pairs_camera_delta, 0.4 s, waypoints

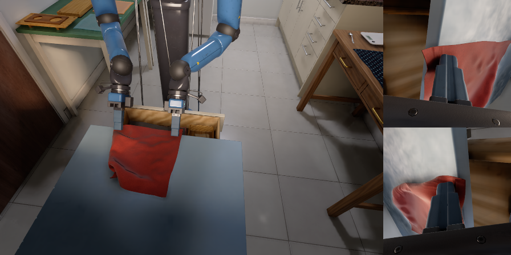R -273 -3 770, -9 99 12, 6 -11 99, 0. L -61 19 759, -9 99 13, -6 12 -99, 0. Base. Camera 727, 3 -65 -76

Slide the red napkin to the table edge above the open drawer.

R: position x=-1 y=+0 z=+4 rotation rx=+0.7 ry=+0.1 rz=+0.0 grip=+1 | L: position x=+1 y=+0 z=+5 rotation rx=+1.2 ry=+0.1 rz=+0.3 | base forward=+0 left=-1 turn_left=+0.0
